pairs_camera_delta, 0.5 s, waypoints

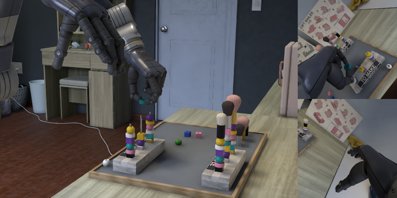R -102 -58 708, -1 98 22, 92 9 -37, 96, tips 15 -12 123, 21 106 124, 4 106 125, -13 107 122, -28 104 102. L -10 14 1058, 0 98 22, -71 -16 69, 7, tips 18 -31 107, 18 -62 108, 6 -44 64, -10 -42 57, -22 -41 52. Base. Camera 1198, 1 -98 -22

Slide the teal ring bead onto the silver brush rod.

R: position x=+0 y=+0 z=+0 rotation rx=+0.1 ry=+0.0 rz=+0.0 | L: position x=-6 y=+8 z=-12 rotation rx=-0.2 ry=+0.8 rz=+0.1 grip=-7 thumb thumb_x=+0 thumb_y=-2 thumb_z=-2 index index_x=+1 index_y=+5 index_z=-2 middle middle_x=+0 middle_y=+0 middle_z=+0 ring ring_x=+0 ring_y=+0 ring_z=+0 little little_x=+0 little_y=+0 little_z=+0 | base forward=+0 left=+0 turn_left=+0.0
